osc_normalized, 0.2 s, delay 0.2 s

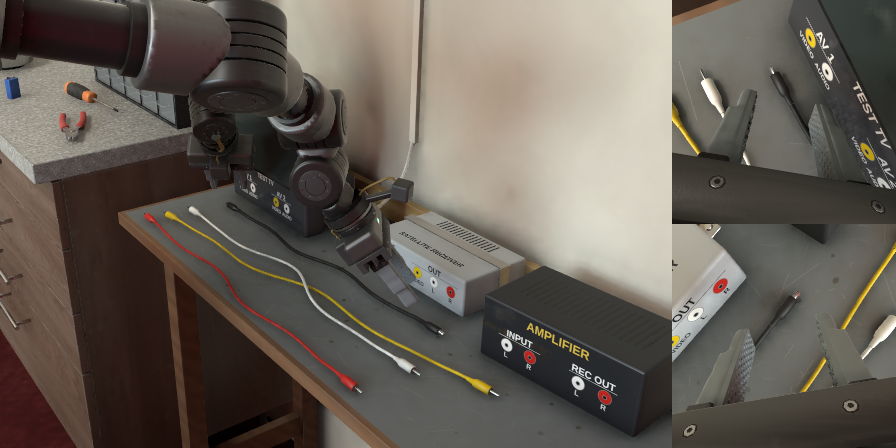R 664 -52 74, 57 -13 -81, -22 -97 0, 50. L 449 388 75, 13 58 -81, 98 -22 -1, 43. Camera 368 -1046 656, 17 89 -42, 98 -19 0

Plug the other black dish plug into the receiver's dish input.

[-0.003, 0.001, -0.001, 0.007, -0.007, -0.001, 0.08, 0.000, 0.000, 0.000, 0.000, 0.000, 0.000, 0.21]
